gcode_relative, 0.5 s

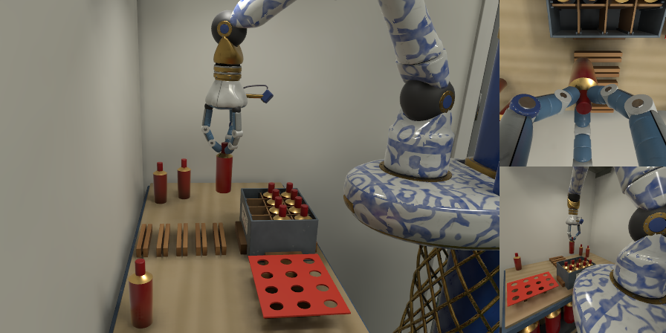R 501 -45 233, 1 0 -100, 50 86 0, 10, tips 0 -12 146, 12 7 146, -12 6 146. Base. Camera 583 880 485, -14 -94 -31, -99 14 4

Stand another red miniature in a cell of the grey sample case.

G91 G1 X-63.7 Y53.3 Z-0.3 A0.0 B0.0 C0.0 S0.0
